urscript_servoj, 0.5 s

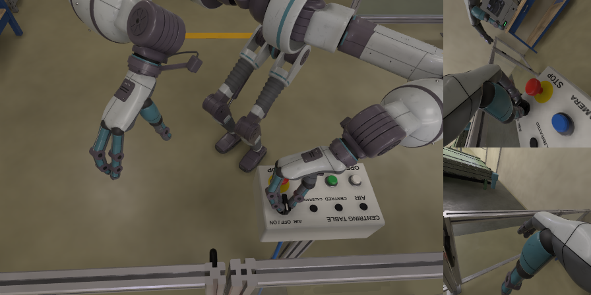R joints 141 10 -83 93 -117 85 -92, 769 234 1069, 10 19 -98, 100 -1 10, 119, tips 21 -14 152, 30 129 154, 6 130 155. L joints -45 76 93 121 101 -52 -38, 588 519 955, 35 16 -92, -66 74 -13, 10, tips 21 -41 154, 30 -72 155, 6 -72 155. Torso joints 270. Camera 928 589 1613, -44 -36 -83, -67 74 3
servoj([2.4628, 0.1723, -1.4553, 1.6309, -2.0415, 1.4799, -1.6006]) # right
rq_move(0) # right
set_thumb([0.021, -0.014, 0.152]) # right
set_index([0.030, 0.129, 0.154]) # right
set_middle([0.006, 0.130, 0.155]) # right
servoj([-0.7895, 1.3338, 1.6313, 2.1176, 1.7662, -0.9141, -0.6647]) # left
rq_move(233) # left
set_thumb([0.021, -0.041, 0.154]) # left
set_index([0.030, -0.072, 0.155]) # left
set_middle([0.006, -0.072, 0.155]) # left
set_torso([0.270])

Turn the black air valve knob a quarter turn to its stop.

servoj([2.4663, 0.1756, -1.4521, 1.6308, -2.0322, 1.4852, -1.6073]) # right
rq_move(255) # left
set_thumb([0.024, -0.071, 0.142]) # left
set_index([0.029, -0.052, 0.147]) # left
set_middle([0.007, -0.061, 0.150]) # left
